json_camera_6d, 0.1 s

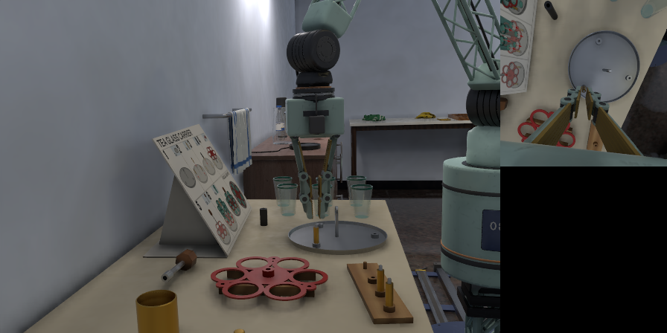R 145 90 1058, 4 99 16, 100 -3 -3, 13. Camera 358, -4 -99 -16
{"arm": {"position": [0.145, 0.090, 1.058], "rotation": [0.025, -0.160, 0.987, 0.999, -0.032, -0.031], "gripper": 0.013}}

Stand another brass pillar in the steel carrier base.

{"arm": {"position": [0.145, 0.087, 1.057], "rotation": [0.025, -0.161, 0.987, 0.999, -0.034, -0.031], "gripper": 0.036}}
